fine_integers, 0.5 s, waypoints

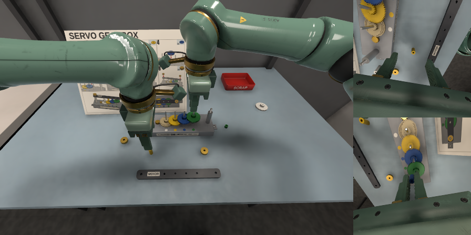R 506 -103 125, 0 0 -100, 99 -12 0, 11. L 433 37 99, 0 0 -100, -99 12 0, 62. Base. Head -8 49. Camera 215 -10 414, 65 -9 -75, -14 -99 0
50576,-10331,12457,-23522,-20823,3,1070,43268,3670,9941,20880,-23448,-42,6170,0,0,0,-1389,8537

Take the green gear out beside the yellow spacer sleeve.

45118,-21809,10690,-23519,-20807,41,0,49770,-8085,12201,20884,-23444,-98,6170,4,-4,-1,-1384,8535
